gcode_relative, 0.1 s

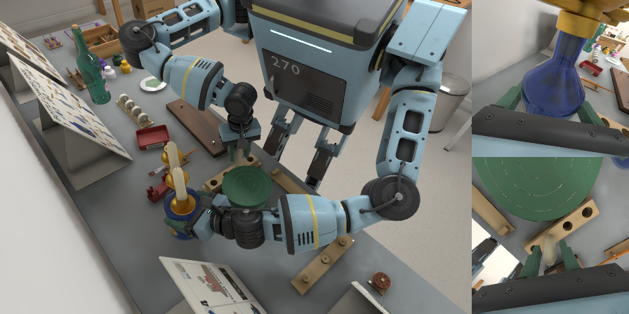R 314 -58 82, 0 0 -100, 81 -59 0, 36. L 561 -60 90, 13 -93 -35, -99 -14 1, 89. Base. Camera 831 309 776, -54 -40 -74, -61 79 2

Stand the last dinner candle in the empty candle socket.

T1 G91 G1 X0.0 Y0.0 Z0.0 A0.0 B0.0 C0.0 S0.4
T2 G91 G1 X0.0 Y0.0 Z0.0 A0.0 B0.0 C0.0 S78.6
